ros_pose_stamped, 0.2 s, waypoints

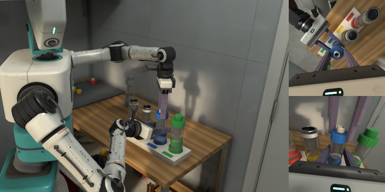R 524 57 947, 83 47 -30, 50 -87 1, 51. L 513 51 1022, -1 -1 -100, 15 99 -1, 56. Camera 187 -980 1547, 21 90 -38, 98 -22 4
right_pose: {position: {x: 0.5242, y: 0.0566, z: 0.9470}, orientation: {x: -0.780, y: -0.209, z: -0.571, w: 0.148}}
right_gripper: {position: 0.0511}
left_pose: {position: {x: 0.5129, y: 0.0511, z: 1.0223}, orientation: {x: -0.073, y: -0.997, z: 0.004, w: 0.004}}
left_gripper: {position: 0.0556}

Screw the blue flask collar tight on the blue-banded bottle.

right_pose: {position: {x: 0.5231, y: 0.0570, z: 0.9470}, orientation: {x: -0.778, y: -0.215, z: -0.571, w: 0.152}}
right_gripper: {position: 0.0385}
left_pose: {position: {x: 0.5135, y: 0.0522, z: 1.0223}, orientation: {x: -0.082, y: -0.997, z: -0.001, w: 0.002}}
left_gripper: {position: 0.0706}
